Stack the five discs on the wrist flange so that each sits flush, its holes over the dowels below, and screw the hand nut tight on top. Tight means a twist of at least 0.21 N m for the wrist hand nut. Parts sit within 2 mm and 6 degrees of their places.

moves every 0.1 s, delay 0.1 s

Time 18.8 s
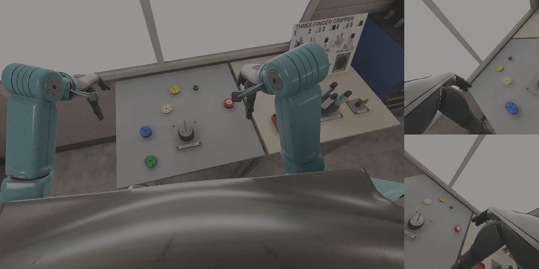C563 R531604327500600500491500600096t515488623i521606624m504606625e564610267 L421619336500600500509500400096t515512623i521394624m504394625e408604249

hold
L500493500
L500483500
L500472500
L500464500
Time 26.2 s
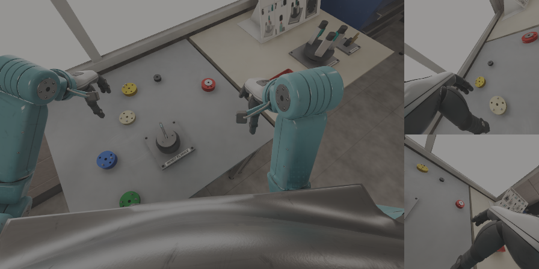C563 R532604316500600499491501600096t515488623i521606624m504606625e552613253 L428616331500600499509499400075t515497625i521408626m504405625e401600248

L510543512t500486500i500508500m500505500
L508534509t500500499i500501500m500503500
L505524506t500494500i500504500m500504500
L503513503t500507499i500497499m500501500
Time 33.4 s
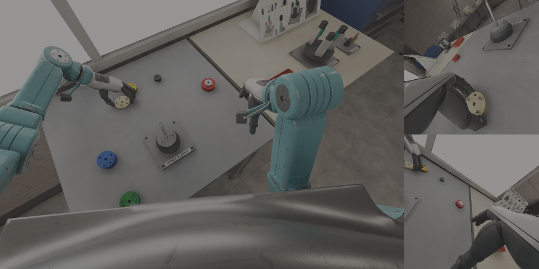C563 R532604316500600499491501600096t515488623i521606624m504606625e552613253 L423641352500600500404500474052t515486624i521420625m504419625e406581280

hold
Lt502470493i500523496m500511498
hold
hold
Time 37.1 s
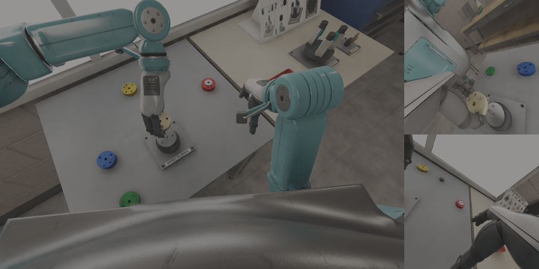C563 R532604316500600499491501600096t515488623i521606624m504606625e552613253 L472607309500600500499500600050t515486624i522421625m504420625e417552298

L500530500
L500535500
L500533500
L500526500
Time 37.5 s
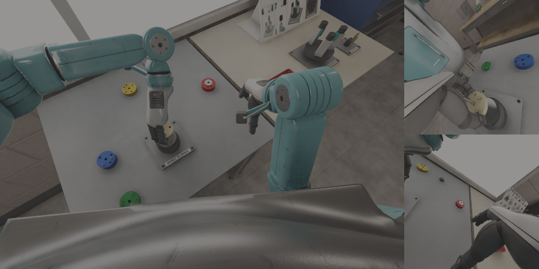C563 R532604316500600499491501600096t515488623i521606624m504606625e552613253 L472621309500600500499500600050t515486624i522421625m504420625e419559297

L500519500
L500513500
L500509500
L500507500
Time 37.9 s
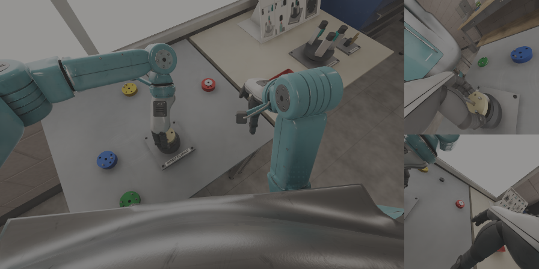C563 R532604316500600499491501600096t515488623i521606624m504606625e552613253 L472627309500600500499500600050t515486624i522421625m504420625e420563296

L500505500
L500503500
hold
hold
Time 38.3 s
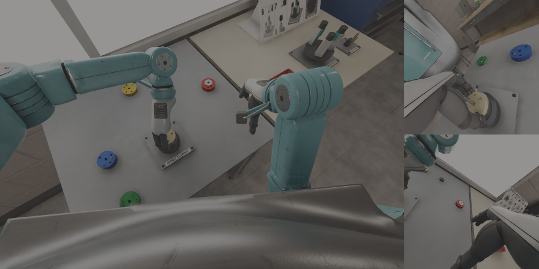C563 R532604316500600499491501600096t515488623i521606624m504606625e552613253 L472628309500600500499500600050t515486624i522421625m504420625e420564296

hold
Lt501487499i499509499m500504500
L500499500t500499500i500501500m500501500
Lt500501500i500499500m500499500
Lt500501500i500498500m500498500
L500497500t500501500i500498500m500498500
L500493500t500502500i500498500m500497500e500493503
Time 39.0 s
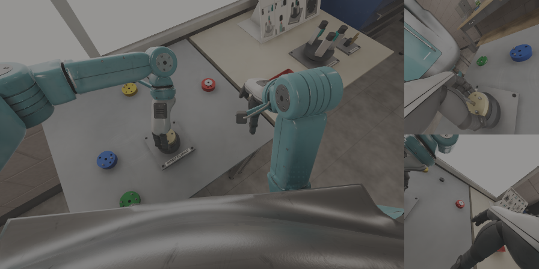C563 R532604316500600499491501600096t515488623i521606624m504606625e552613253 L472628309500600500499500600056t515489625i522418626m504418625e420563296

L500481500500501500500t500507500i500494500m500493500
L500468500500502500500t500505500m500495500
L499457500500504500500i499497500
L497454499500505500500e495476504
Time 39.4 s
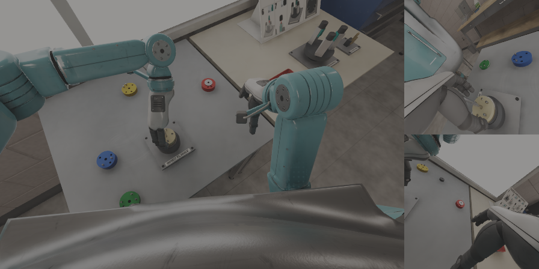C563 R532604316500600499491501600096t515488623i521606624m504606625e552613253 L472616309500600500502500600066t515494625i522413626m504413625e418557297

L491463497499505500500e492474503
L484476495499505500500e486477499
L474493492499505500500e479487494
L466505489500505500500
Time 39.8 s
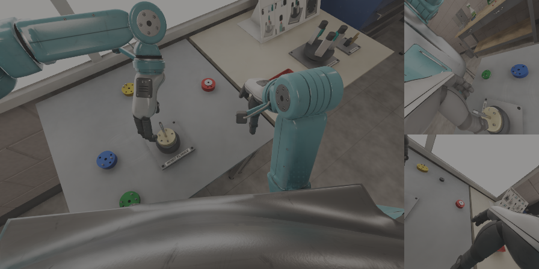C563 R532604316500600499491501600096t515488623i521606624m504606625e552613253 L465605307501600500510500600066t515494625i521413626m504412625e412548297

L458516487500506501500
L454521485500508501500
L452523484499508500500
L452523484499508500500e468504476
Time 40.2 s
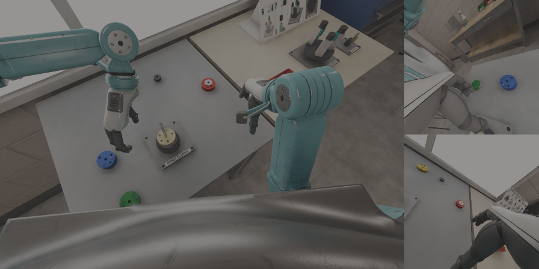C563 R532604316500600499491501600096t515488623i521606624m504606625e552613253 L447613301500600500520500598066t515494625i521413626m504412625e398551288

L452523485500508500500e470502475
L454524485500507501500e473503475
L461525487500506501500
L470526490500506500500
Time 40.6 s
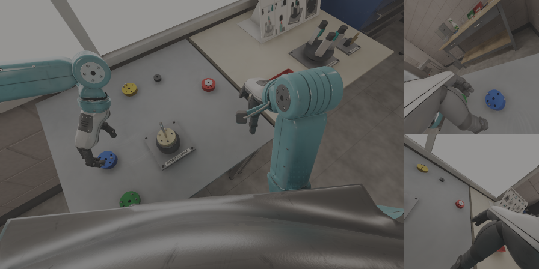C563 R532604316500600499491501600096t515488623i521606624m504606625e552613253 L428623295500600500530500595066t515494625i521413626m504412625e387552278

L482525494500505500500
L491522497500504501500
L497513500
L500505500
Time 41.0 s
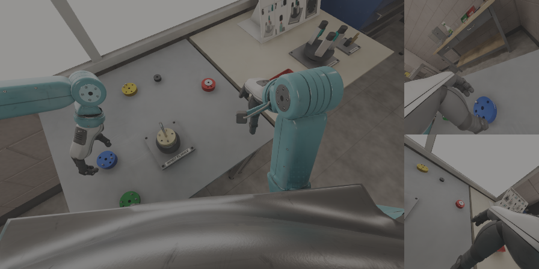C563 R532604316500600499491501600096t515488623i521606624m504606625e552613253 L423631293500600500535500594066t515494625i521413626m504412625e385555276

hold
hold
hold
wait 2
L500511501t500499500
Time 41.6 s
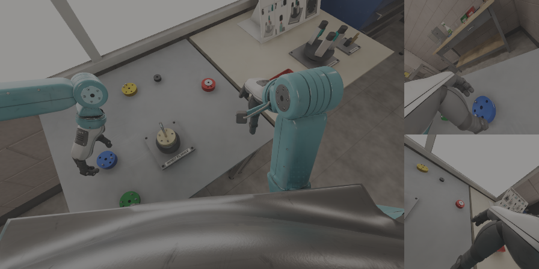C563 R532604316500600499491501600096t515488623i521606624m504606625e552613253 L423632293500600500535500594066t515494625i521413626m504412625e385556276

L499521501t500493500i500504500m500502500
L499521500t500498500i500501500
L500514500t500496500i500502500m500502500
L500508500t500487499i500509499m500506499
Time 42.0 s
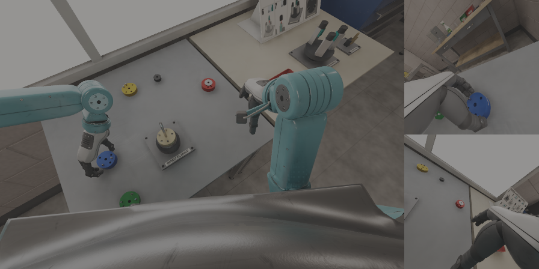C563 R532604316500600499491501600096t515488623i521606624m504606625e552613253 L423639293500600500535500594061t515491625i521415626m504414625e387559276

L500504500t501475496i500516498m500509498
Lt502472494i500518497m500510498
hold
Lt502471493i499522496m501512498
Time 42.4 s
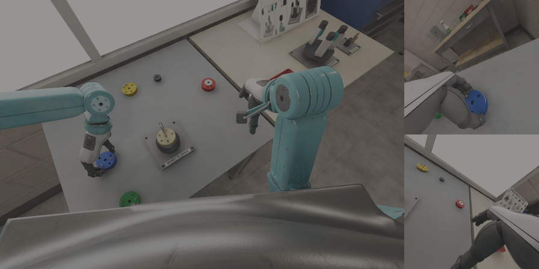C563 R532604316500600499491501600096t515488623i521606624m504606625e552613253 L423640293500600500535500594050t515484624i522419625m504419624e387560277

L500498500500499500500
L500487500500495500500
L502475501500488500500t503471493
L506467502500478500500t503472494i499520497m500510499e490484494
L511464504500469500500e489483493
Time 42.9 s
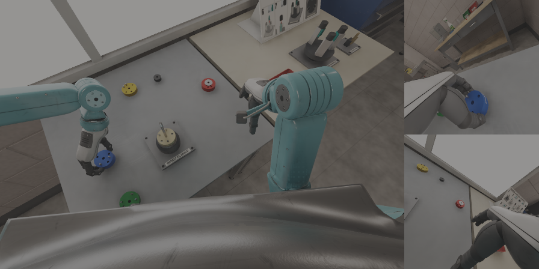C563 R532604316500600499491501600096t515488623i521606624m504606625e552613253 L423633293500600500524500597050t515485624i522420625m504419625e385556275

L518465506500464500500t502474494i499518497e491486494
L524468507500463499500t502476495i499517497m501509498e493490495
L527470508500463499500t502477495m501508498
L527472509500463500500i499516498
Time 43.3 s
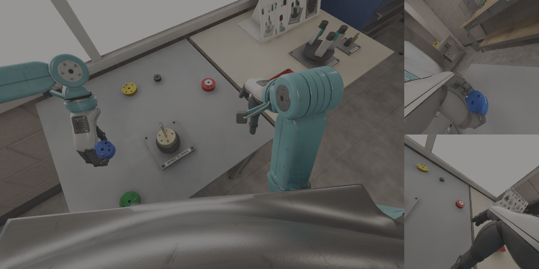C563 R532604316500600499491501600096t515488623i521606624m504606625e552613253 L431619296500600500473500596050t515485624i522420625m504420625e381551273

L528472509500463500500t502478496i499515498
L529472509500464499500t502477496
L529473509500464499500e494489493
L529474509500463499500t502476495i499516497e494488493
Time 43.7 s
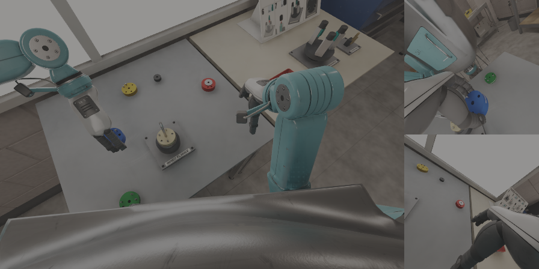C563 R532604316500600499491501600096t515488623i521606624m504606625e552613253 L442609299499600500432499574051t516485624i522420625m504420625e380549271

L531477510500463499500e496489496
L533481511500463499500t502474495i499517498
L536486512500463500500
L537492511500464500500t502473494i499518497m500509498
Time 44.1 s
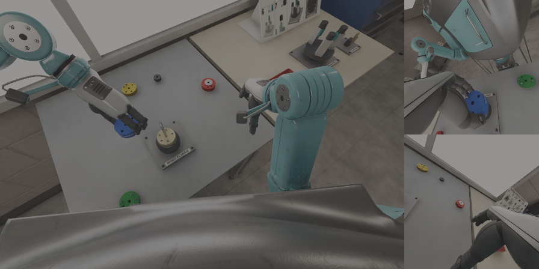C563 R532604316500600499491501600096t515488623i521606624m504606625e552613253 L456598304500600500402500522050t516485624i522420625m504420625e378543270

L535498510501467499500
L530504509501471499500
L521510507501479499500
L512514504501488500500
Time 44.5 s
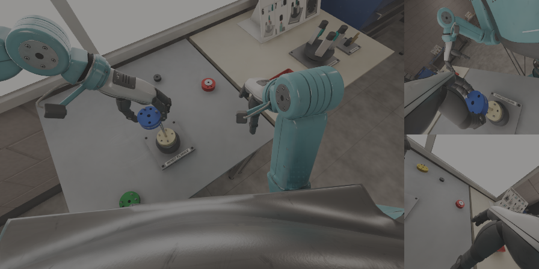C563 R532604316500600499491501600096t515488623i521606624m504606625e552613253 L470598308500600499403500477050t516485624i522420625m503420625e382543275

L504512501501495500500t502474494i499517497
hold
hold
L500500500500500500500t502475495
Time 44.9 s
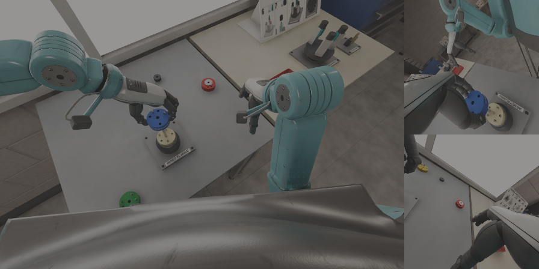C563 R532604316500600499491501600096t515488623i521606624m504606625e552613253 L472602309500600500405500470050t516485624i522420625m503420625e383544275

hold
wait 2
L501500500500499500500t502476496i499516498m501508499
L501501499e501497501
L501503499
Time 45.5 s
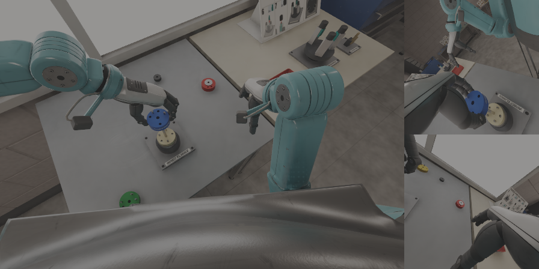C563 R532604316500600499491501600096t515488623i521606624m504606625e552613253 L472602308500600500405500469051t516485624i522420625m504420625e383544275

L500506500
L500509500
L500513500
L500520500
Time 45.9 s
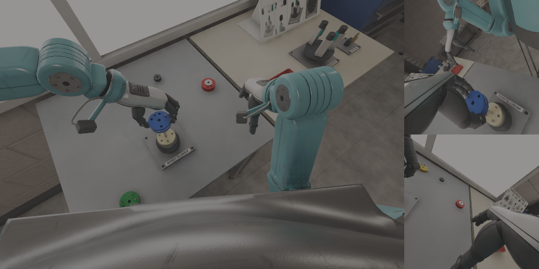C563 R532604316500600499491501600096t515488623i521606624m504606625e552613253 L472606308500600500405500469051t516485625i522420626m504420625e383546276

L500527500
L500530500
L500528500
L500522500
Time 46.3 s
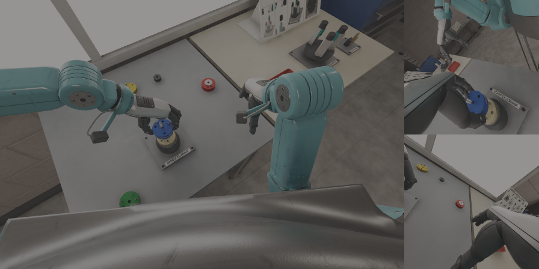C563 R532604316500600499491501600096t515488623i521606624m504606625e552613253 L472618308500600500405500469051t516485625i522420626m504420625e384552276

L500516499
L500511500
L500508500
L500506500
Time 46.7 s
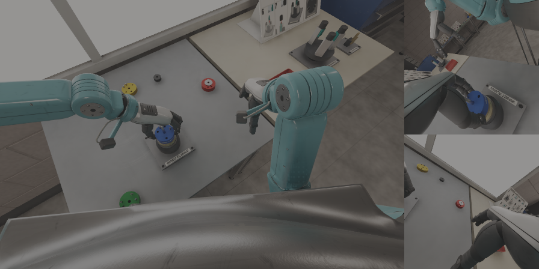C563 R532604316500600499491501600096t515488623i521606624m504606625e552613253 L472623308500600500405500469051t516486625i522420626m504420625e385555276

L500505500
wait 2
Lt501481497i499512498m501506499
Lt500494500i499504500m500502500
L499500500t500501500i500499500m500499500
L499499500t500501500i500499500m500499500
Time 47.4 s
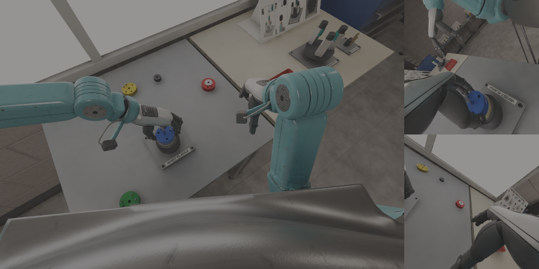C563 R532604316500600499491501600096t515488623i521606624m504606625e552613253 L472624309500600500405500469052t515487625i521419626m504419626e385555276

L500498500t500501500i500498500m500498500
L500494500t500502500i500498500m500498500e500493502
L500482500500503500500t500506500i500495500m500495500
L500470500500508500500t500507500i500495500m500495500
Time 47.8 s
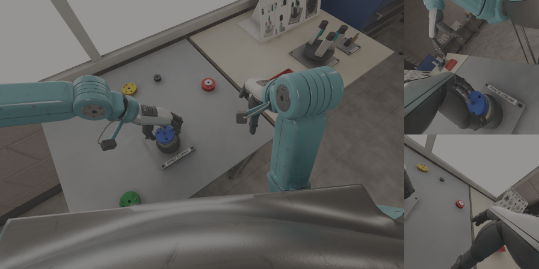C563 R532604316500600499491501600096t515488623i521606624m504606625e552613253 L472622308500600500405500469057t515489625i521417626m504417626e385552276

L499463499500518500500t500504500i500497500
L498462496500526500500
L495469490500527500500
L492481484499525500500
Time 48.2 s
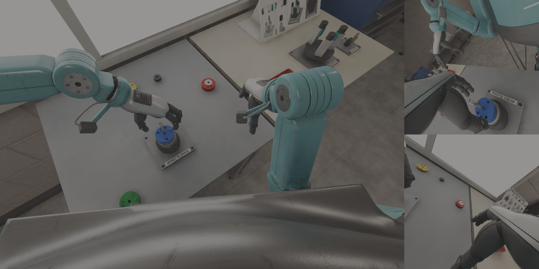C563 R532604316500600499491501600096t515488623i521606624m504606625e552613253 L471608307500600501400500497066t515494625i521413626m504413626e384545277

L487495476499526500500
L484506470499530500500
L482513466500533500500
L482517465500534500500e499507497
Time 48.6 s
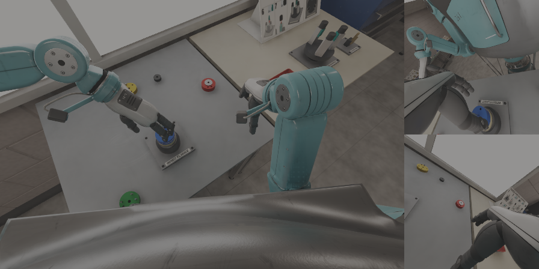C563 R532604316500600499491501600096t515488623i521606624m504606625e552613253 L466606297500600500407500536066t515494625i521413626m504413626e382547275

L481519464499535501500
L481519464499535501500
L481518464500535500500
L481518464500535500500
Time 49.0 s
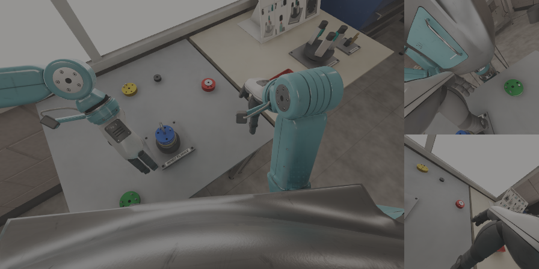C563 R532604316500600499491501600096t515488623i521606624m504606625e552613253 L458614282500600500436500577066t515494625i521413626m504413626e382551274

L481518464500535501500e505506504
L482519465500535501500e507506506
L484522470500533501500e509510508
L487525476499531500500e512514509
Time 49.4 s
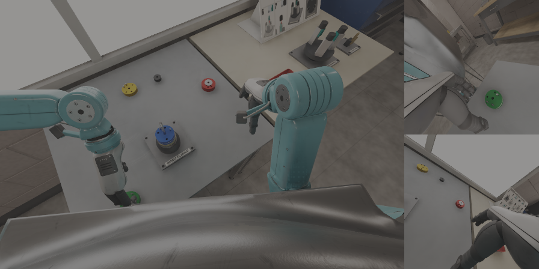C563 R532604316500600499491501600096t515488623i521606624m504606625e552613253 L450622267500600501482500598066t515494625i521413626m504413626e384554275

L493524485499525500500
L497520493500518500500
L499512498500510501500
hold
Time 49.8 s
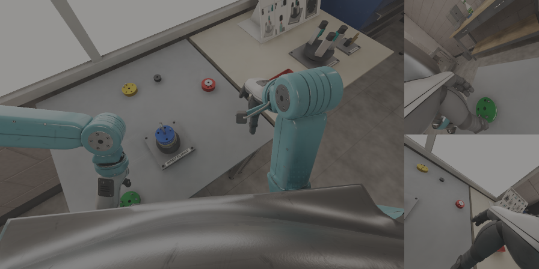C563 R532604316500600499491501600096t515488623i521606624m504606625e552613253 L447631261501600500515500599066t515494625i521413626m504413626e389559279

L500501500
hold
L500500500
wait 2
L500512500i500499500
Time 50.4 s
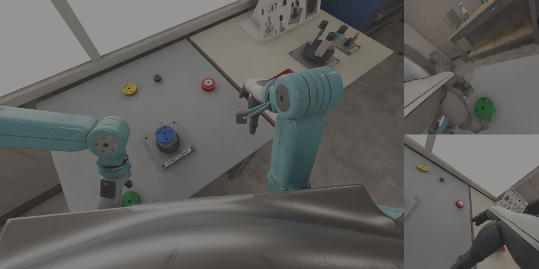C563 R532604316500600499491501600096t515488623i521606624m504606625e552613253 L447632261500600500516500599066t515494625i521413626m504413626e390559279

L500522500t500494500i499504500m500503500
L500522500t500499500i500501500m500502500
L500515500t500498500i500501500
L500508500t500489499i500507499m500505499
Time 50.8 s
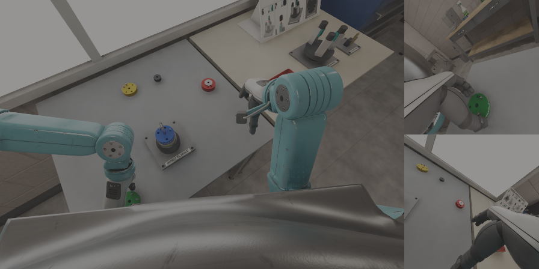C563 R532604316500600499491501600096t515488623i521606624m504606625e552613253 L447640261500600499516501599062t515492625i521414626m504414626e391564279

L500503500t500497500i500504500m500505500
Lt500503500i500505500m500505500
Lt500499500i500502500m501500500
Lt501484498i500508499m500503499
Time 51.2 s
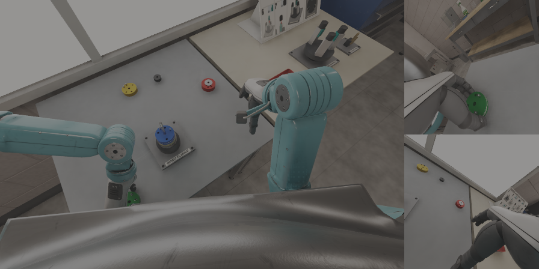C563 R532604316500600499491501600096t515488623i521606624m504606625e552613253 L447641261500600500516500599055t515490625i521419625m504419625e391564279

L500498500t501473495i499515498m500507498
L500488500500494500500t502469493i499520497m500510498
L500477501500487500500
L502470504500476500500t502470493i499522496m501512498
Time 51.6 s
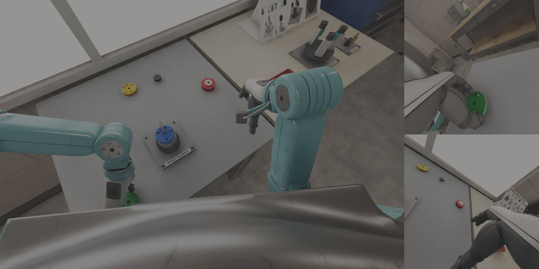C563 R532604316500600499491501600096t515488623i521606624m504606625e552613253 L447636262500600500507500600051t515485624i521420625m504419625e388561277

L504469508500467500500
L506471512500463500500e476481478
L508474516500462500500t502471494i500520496m500511498e480482480
L511476519500462500500t502473494m500510498e484486481
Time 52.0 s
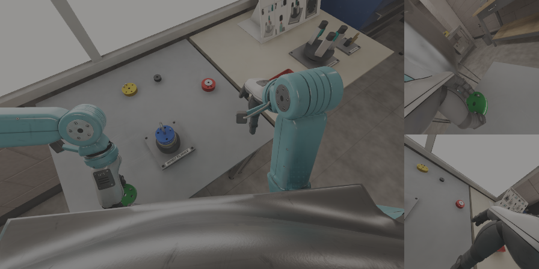C563 R532604316500600499491501600096t515488623i521606624m504606625e552613253 L449623266500600500457500590050t515486624i521420625m504420625e379554269

L511478521500462499500t502474495i499518497e486488481
L511479521500462499500t502475495i499517497m500509498
L511478522500462500500t502476495i499516497m500508498
L511478522500463500500
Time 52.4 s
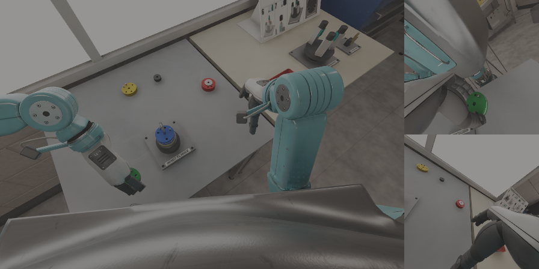C563 R532604316500600499491501600096t515488623i521606624m504606625e552613253 L454615274500600500420500560051t515486625i521420625m504420625e375550263

L512479521500463500500t502477496
L512479521500462500500t502476495
L512479522500462500500t502475495i499517497
L512480523500462499500
